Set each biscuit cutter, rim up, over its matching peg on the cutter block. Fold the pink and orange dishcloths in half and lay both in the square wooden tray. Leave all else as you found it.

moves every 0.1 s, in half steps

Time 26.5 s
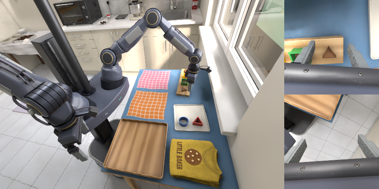C543 R434613308500600500527500404110e369523338 L564663423500600500454500411069e510556451

L490500392498490499500e508516441
L491500397498488499500e508520443
L491500395500488500500
L491500397500488500500
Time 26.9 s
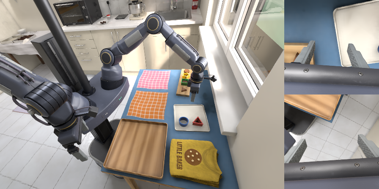C543 R434613308500600500527500404110e369523338 L563663400499600500462500408069e511560438

L490500392498488499500
L491502397498490499500
L491504397500492500500
L490508403
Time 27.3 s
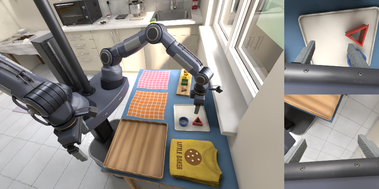C543 R434613308500600500527500404110e369523338 L561664377499600500469500405069e510567423

L491508424
L495506449
L497502473
hold
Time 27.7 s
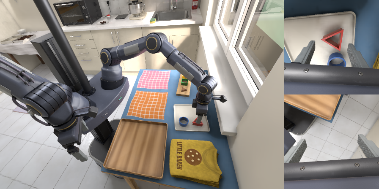C543 R434613308500600500527500404110e368523338 L560666365499600500470500405069e509573414

hold
hold
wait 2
L501498503
hold
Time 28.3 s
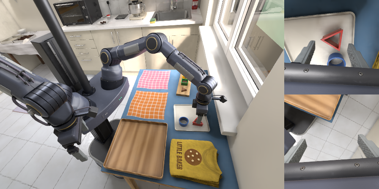C543 R434613308500600500527500404110e368523338 L560666365500600500470500405069e509573414

L499500504500498500500
hold
L499498502
L499500502500500500503
L499512502
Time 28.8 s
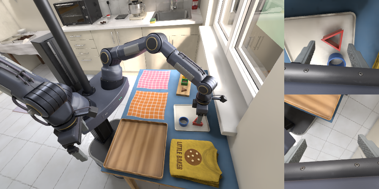C543 R434613308500600500527500404110e369523338 L560666365499600500470500404069e509573414

L501524503
L501532503
L499534502
L499528502
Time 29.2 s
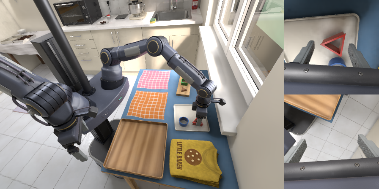C543 R434613308500600500527500404110e369523338 L560672365499600500470500404072e510577413

L499522502
L499512502
hold
hold
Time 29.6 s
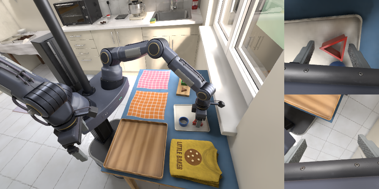C543 R434613308500600500527500404110e368523338 L560675365499600500470500404072e511579413

hold
L497498501498500499460
L497498501498500499460
L499498502500500500460
hold
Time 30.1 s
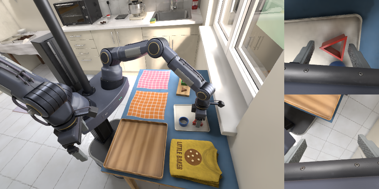C543 R434613308500600500527500404110e368523338 L560675365500600500470500404071e511579413

hold
L497498501500500500460
L497498501500500500490
L497498501500500500490
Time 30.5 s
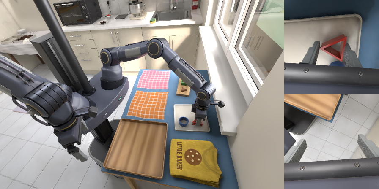C543 R434613308500600500527500404110e368523338 L560675365499600500470500404050e511579413

L499486502500500500490
L499462502
L498438510501498498500
L496422522500496500500
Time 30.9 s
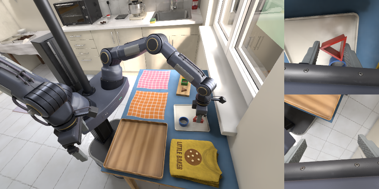C543 R434613308500600500527500404110e368523338 L560666367500600500471500404050e510574414

L494432551500488500500
L491464584500480500500
L488488609500476500500
L487496612499476502500
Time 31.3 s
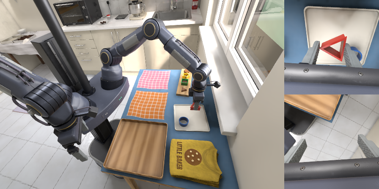C543 R434613308500600500527500404110e369523338 L558660385500600500485500401050e508560425

L488498617499474502500e495458573
L489498613500474500500e493466568
L488498617502472501500e489468566
L488498610502474501500e487472559
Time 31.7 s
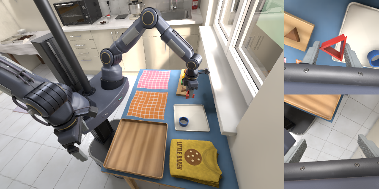C543 R434613308500600500527500404110e369523338 L556659409500600500505500400050e506552440

L488500610500476500500e487476555
L489504613500478500500e487480555
L488506598500484500500
L491508573
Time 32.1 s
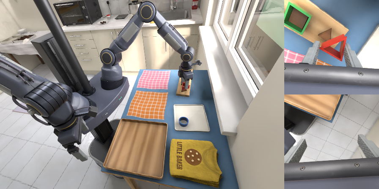C543 R434613308500600500527500404110e369523338 L554661430500600500519500402050e503547452

L494508545
hold
hold
L498498499
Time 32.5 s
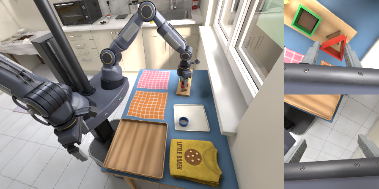C543 R434613308500600500527500404110e369523338 L554661434500600500519500402050e503547455

hold
L497498501500498500500
L498500499
L500516500
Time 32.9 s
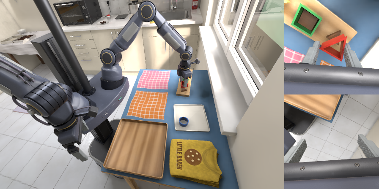C543 R434613308500600500527500404110e369523338 L554662434500600500520500402050e503547455

L502530501
L502532501
L500528500
L498524499
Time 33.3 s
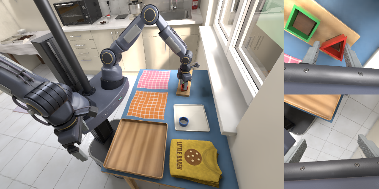C543 R434613308500600500527500404110e369523338 L554669434500600500520500402050e506551453

L497520501
L497512501500498500500
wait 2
L500500500500500500515
hold
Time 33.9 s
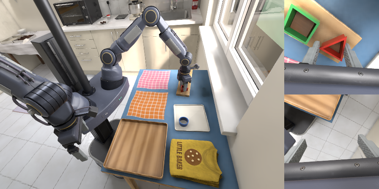C543 R434613308500600500527500404110e369523338 L554671434500600500520500402050e507552453

hold
hold
hold
hold
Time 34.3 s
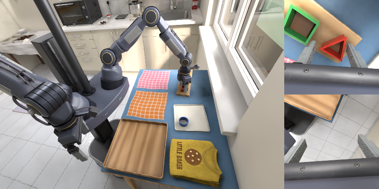C543 R434613308500600500527500404110e369523338 L554671434500600500520500402065e507553453

L497494501
L498476499
L496458492500502500500
L491456465500506500500
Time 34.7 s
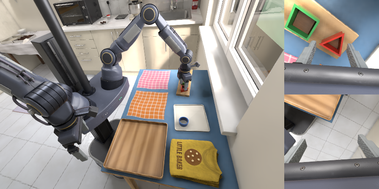C543 R434613308500600500527500404110e369523338 L554666433500600500519500402065e505550453

L485466435500512500500
R498500499 L481484412500516500500
L478496401500516500500
L477500398500516500500
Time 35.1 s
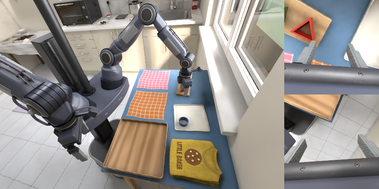C543 R434613308500600500527500404110e369523338 L550663414500600500508500400065e504548445

L475500398500518500500
L477502398500518500500
L478502396500518500500
L478502396498516499500
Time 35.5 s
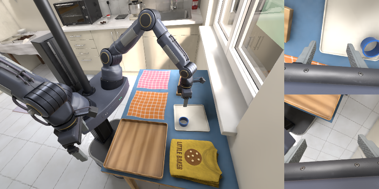C543 R434613308500600500527500404110e369523338 L546663391499600500495500400065e504551432

L477502398498516499500
L477506398500512500500e500530442
L479508405500508500500
L483508424
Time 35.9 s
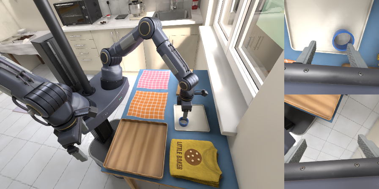C543 R434613308500600500527500404110e369523338 L541665371499600500487500401065e503557420

L487506447
L492504474
hold
hold
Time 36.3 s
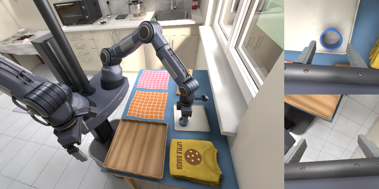C543 R434613308500600500527500404110e368523338 L540666365499600500487500401065e503559415

hold
L501510503500502500511
L501524503
L501532504
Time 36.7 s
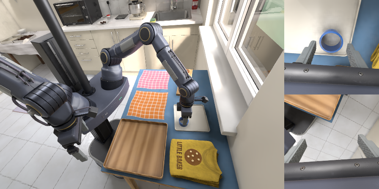C543 R434613308500600500527500404110e368523338 L540669365499600500486500401065e503561414

L501534504
L501528503
L499524502
L499512502
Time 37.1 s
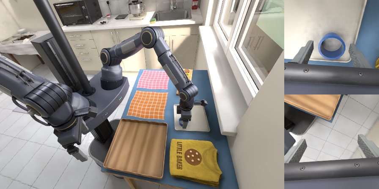C543 R434613308500600500527500404110e368523338 L540675366499600500486500401076e505565413

hold
hold
L497498501498500499460
L497498501500500500460
L499498502500500500460
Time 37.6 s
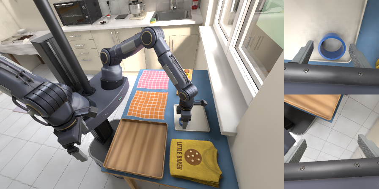C543 R434613308500600500527500404110e368523338 L540675366500600500486500401076e505565413

hold
L499498502500500500460
L497498501500500500460
L497496501500500500490
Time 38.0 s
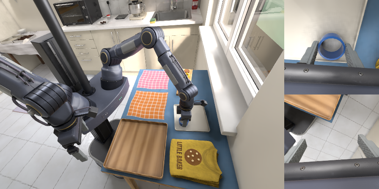C543 R434613308500600500527500404110e368523338 L540675366499600500486500401055e505565413

L499476502500500500490
L501452504500500500490
L503430514
L506426532500502500500
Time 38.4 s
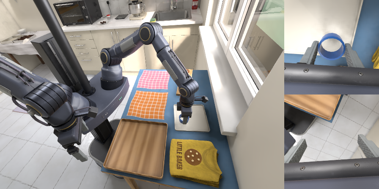C543 R434613308500600500527500404110e368523338 L541667367500600500486500401055e503559416

L516446563500506500500
L522474591500508500500
L528494606500508500500
L527498608500510500500
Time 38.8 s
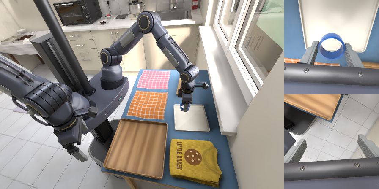C543 R434613308500600500527500404110e369523338 L545659384500600500481500402055e503552428

L528500610500510500500
L528498610500510500500
L527498608500508500500
L527498608502508501500
